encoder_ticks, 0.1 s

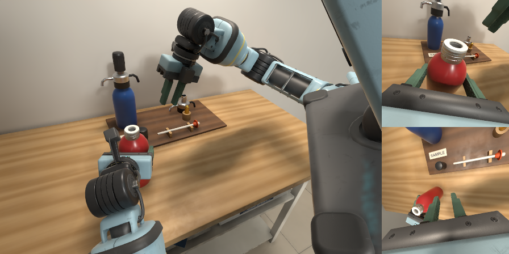R joints 120 43 -61 104 -92 100 94, 545 -198 209, 24 19 -95, -54 -79 -30, 28. L joints 68 4 -28 103 -129 66 -21, 580 -61 111, 41 -84 -36, -90 -44 0, 79. Torso joints 331. Base. Camera 297 292 504, 28 -77 -58, -92 -38 6
3408,2542,1356,3230,1000,3189,3115,28,2818,2095,1725,3216,583,2796,1812,79,331,0,0,2048

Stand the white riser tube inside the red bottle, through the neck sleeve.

3385,2602,1365,3251,1016,3187,3267,28,2819,2095,1725,3216,583,2796,1813,69,331,0,0,2048
